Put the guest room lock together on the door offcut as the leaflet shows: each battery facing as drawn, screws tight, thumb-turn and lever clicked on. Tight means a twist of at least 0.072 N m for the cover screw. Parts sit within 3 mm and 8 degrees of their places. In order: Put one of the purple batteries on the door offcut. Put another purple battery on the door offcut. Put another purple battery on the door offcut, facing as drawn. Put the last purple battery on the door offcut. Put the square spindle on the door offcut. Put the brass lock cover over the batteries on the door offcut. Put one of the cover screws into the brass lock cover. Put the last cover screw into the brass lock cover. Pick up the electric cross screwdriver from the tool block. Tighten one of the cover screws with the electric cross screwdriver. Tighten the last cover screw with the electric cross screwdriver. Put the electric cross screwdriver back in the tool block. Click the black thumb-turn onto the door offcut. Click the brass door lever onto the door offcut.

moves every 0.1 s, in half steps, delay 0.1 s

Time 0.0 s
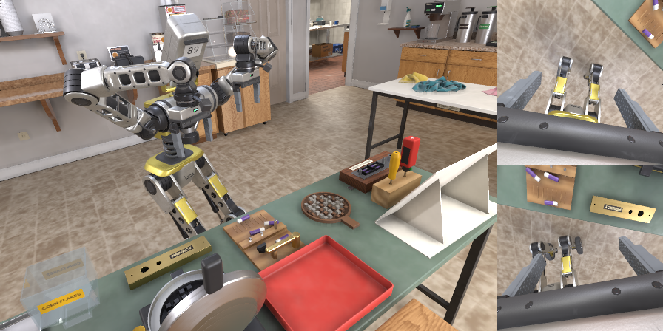C528 R455587445500600500444500417110e384539452 L494582524500600500444500417110e516541591

hold
B504500496
B513500487
B526499474
R501502496 B539499461
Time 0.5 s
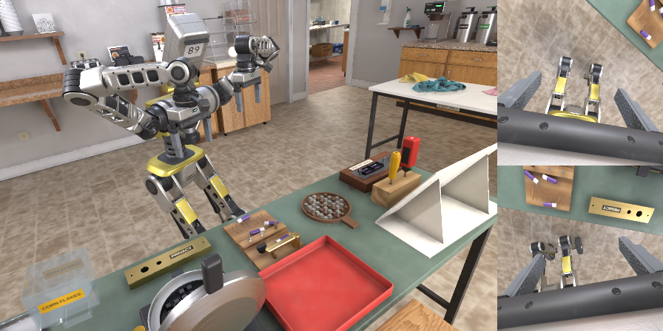C528 R455586441500600500441500419110e384539450 L497582518500600500441500419110e522541584

L501502496 B550498451
B557497444
B561497440
R498500499 L499500497 B561497438
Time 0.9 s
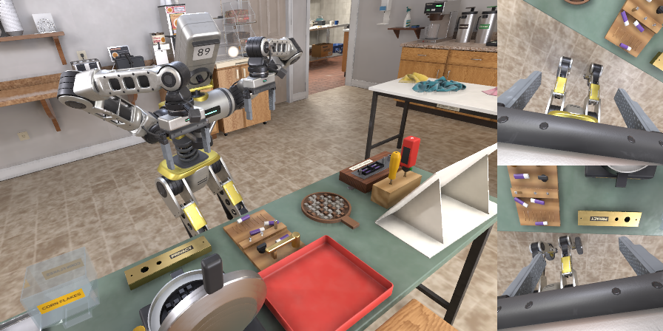C528 R454587421500600500428500430110e385539442 L508582490500600500428500430110e543541551

B559496440
B555496445
B547498453
B537499463
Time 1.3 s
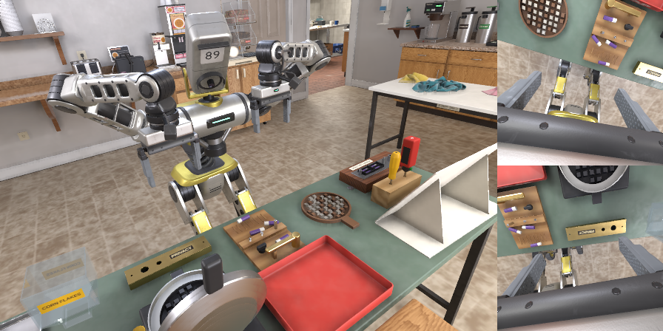C528 R448587401500600500418500443110e384539434 L514582460500600500418500443110e559541514

B524499474
R499500502 B511499487
R501500503 L501498504
hold
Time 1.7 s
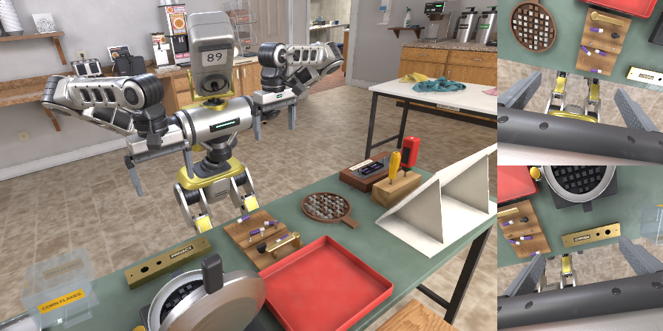C528 R446587396500600500415500448110e383539431 L514582451500600500415500447110e562541504

hold
hold
hold
hold
L489522500500514500500
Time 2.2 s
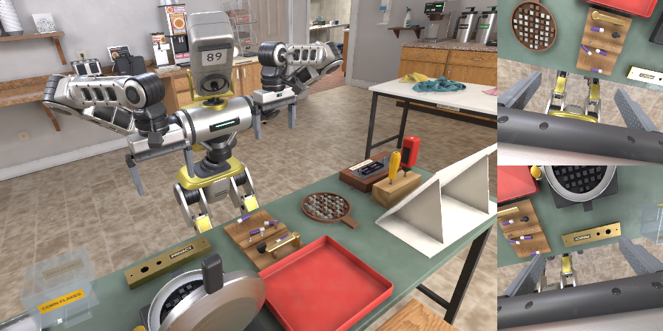C528 R446587396500600500415500447110e384539432 L514582452500600500415500447110e562541504

L478548503500532500460
L465576505500548500460
L456596506500560500460
L451604506500566500460e499542455
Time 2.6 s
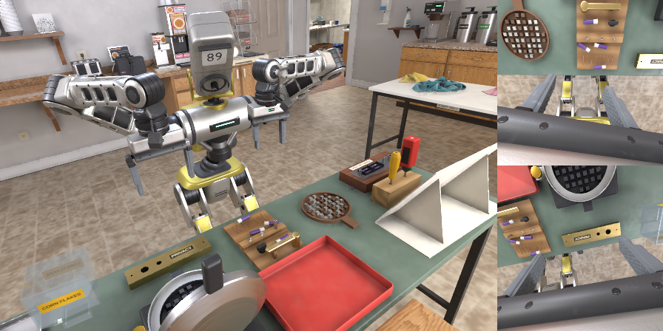C528 R446587396500600500415500447110e384539431 L507598453500600500402500479050e563548498

L453604507500568500472e493542453
L453604507500568500500e488548449
L451606506499566502500e482552447
L451606506499566502500
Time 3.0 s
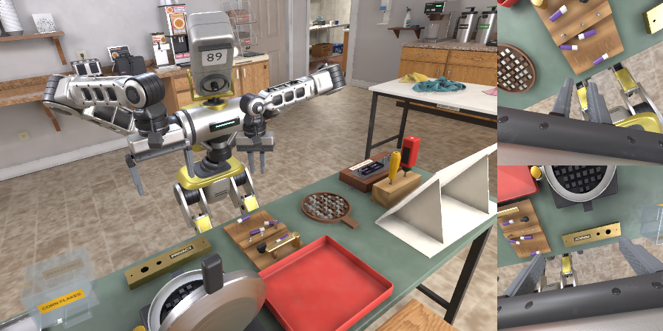C528 R446587396500600500415500447110e384539432 L496621454500600500405500530022e560558486

L453604507500566500500
L455604508500564500500
L458602506499560502500
L466582505499546502500e469542468
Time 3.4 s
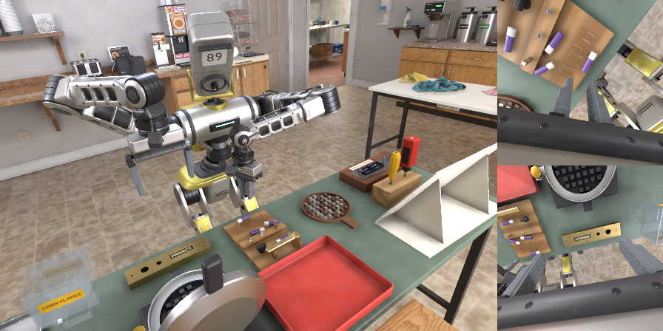C528 R446587396500600500415500447110e384539432 L485647456500600501433499575022e553572475

L478558503498530499500e476524479
L489530500498514499500
hold
hold
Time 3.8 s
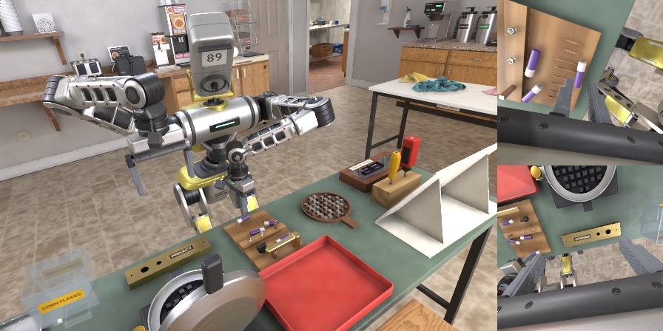C528 R446587396500600500415500447110e384539432 L483652456500600500441500581022e550575472

L500498500500500500500
hold
L500502500
L503516499
L503532499
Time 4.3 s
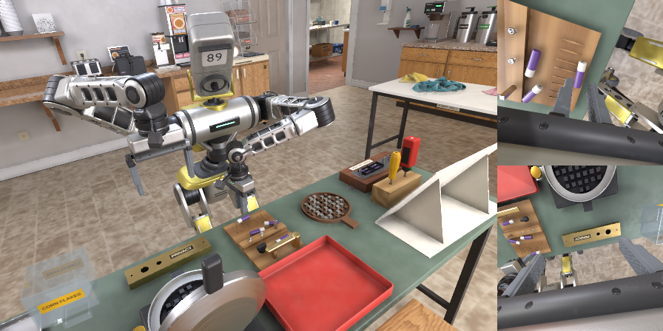C528 R446587396500600500415500447110e384539432 L483654456500600500441500581022e550576472

L500538500
L500538500
L500532500
L499524502
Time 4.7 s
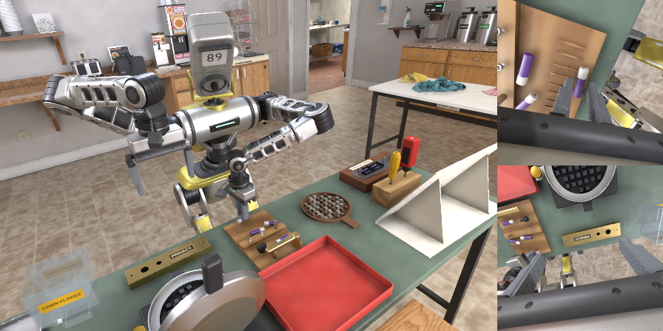C528 R446587396500600500415500447110e384539432 L483662456500600500441500581022e549581471

L500514500
hold
L500500500
L500500500500500500478
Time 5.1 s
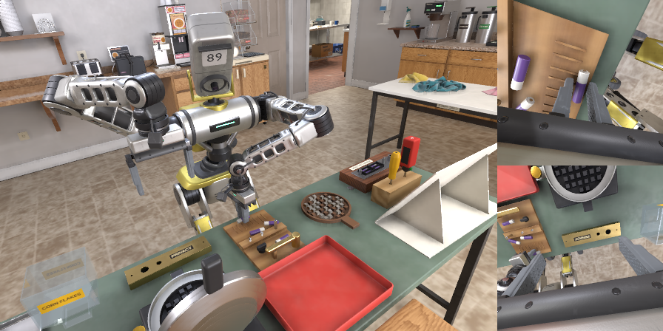C528 R446587396500600500415500447110e384539432 L483664456500600500441500581022e549582471

hold
hold
hold
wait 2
L508482503
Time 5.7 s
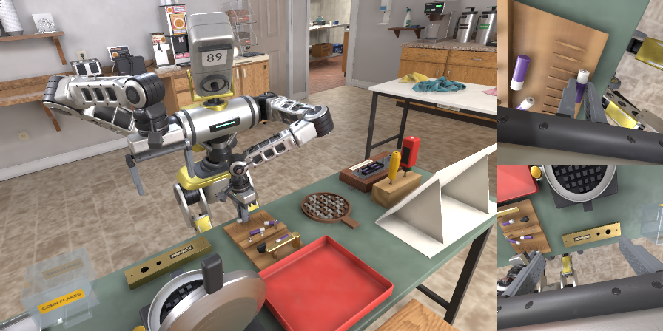C528 R446587396500600500415500447110e384539432 L483664456500600500441500581013e549582471

L520464509499500502500
L553460523
L587464537499502502500e582464567
L603468545
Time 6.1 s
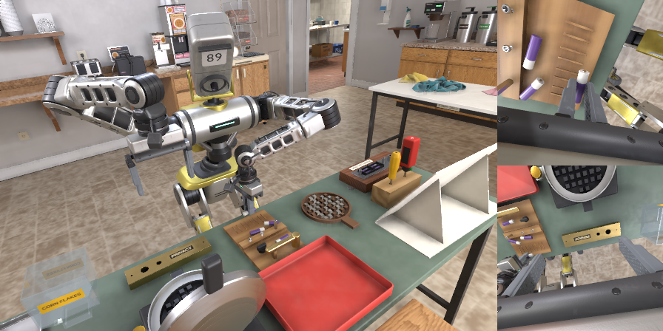C528 R446587396500600500415500447110e384539431 L495656461499600499441500581013e561576480

L607474546499502502500
L609480547
L609482547500502500500
L608484548499502502500
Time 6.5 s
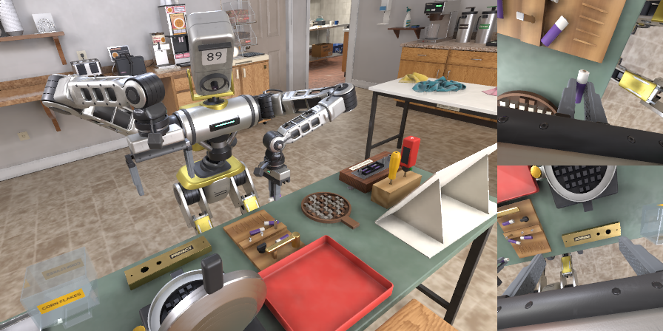C528 R446587396500600500415500447110e383539431 L518651471497600498443500582013e579573506

L611484547
L611486547500502500500e527512653
L611488547500502500500e509518649
L611490547499502502500e494528644
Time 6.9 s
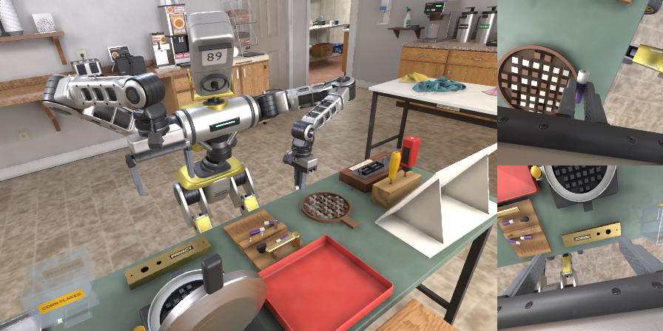C528 R446587396500600500415500447110e384539431 L542647481495600497444500583013e586576540

L612492548
L612492548500502500500
L613494546500502500500
L613494546500502500500
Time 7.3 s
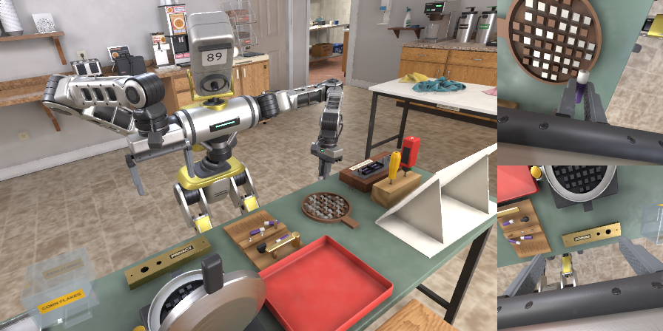C528 R446587396500600500415500447110e384539431 L566645492493600496445500583013e581585565

L613496546500502500500
L614498549499502502500
L614502549
L613506546500502500500
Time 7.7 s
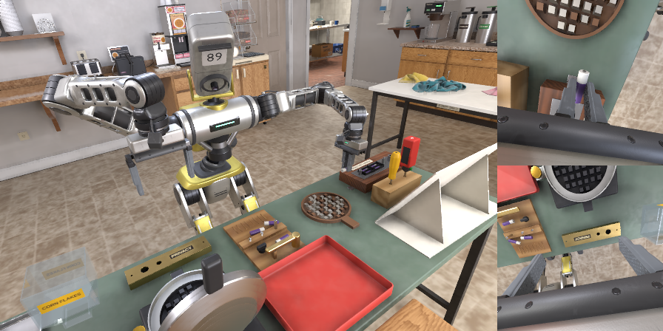C528 R446587396500600500415500447110e384539431 L591645502491599495446500584013e576589574

L607512544500502500500
L585518536
L559522525500500500500
L532516511
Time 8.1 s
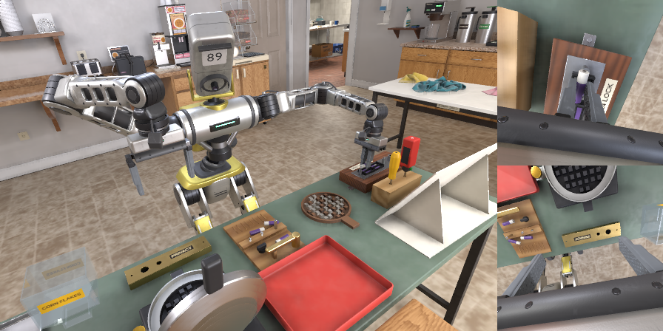C528 R446587396500600500415500447110e384539431 L609649510490599494447500585013e576589574

hold
hold
hold
L502504501501500498500
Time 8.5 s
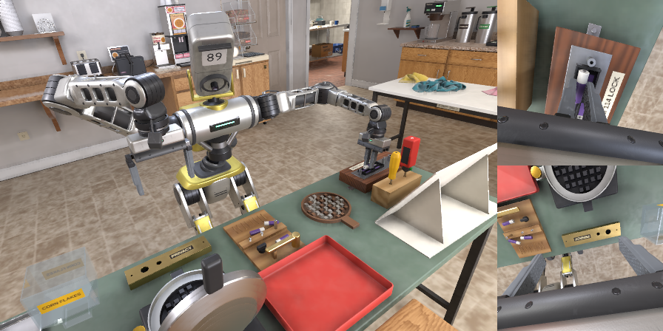C528 R446587396500600500415500447110e384539431 L610649510490599494447500585013e576589574

L502508501
L502512501
L502512501
L502508501
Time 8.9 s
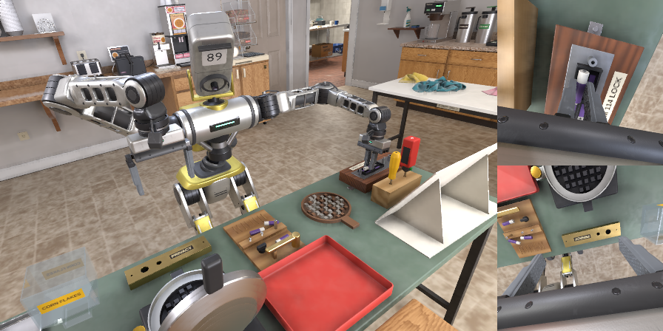C528 R446587396500600500415500447110e384539431 L611652510491599495447500585013e576589573

L502504501501500498500
L502506501506500489500
L500510500510500482510
L500508500507500486505
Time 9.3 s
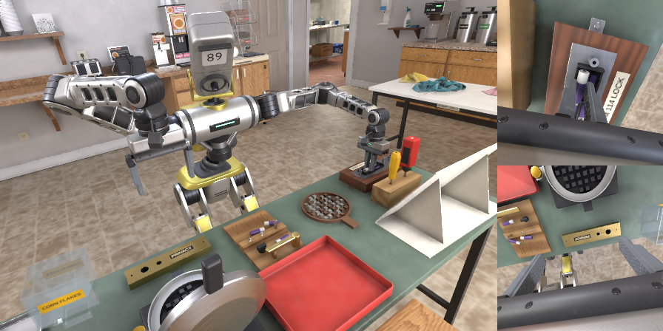C528 R446587396500600500415500447110e384539431 L611653510498600499447500585013e577589573

hold
hold
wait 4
L499500502
hold
